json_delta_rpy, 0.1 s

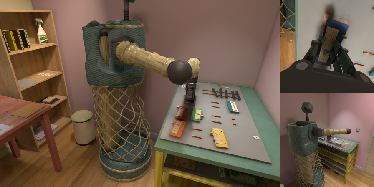R 570 -83 70, 0 0 -100, 99 -10 0, 31. Base. Camera 470 -1342 632, -20 88 -43, 97 23 0

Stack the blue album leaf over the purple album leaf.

{"arm": {"position": {"x": -0.2, "y": 0.3, "z": -4.4}, "grip": 0.19}}
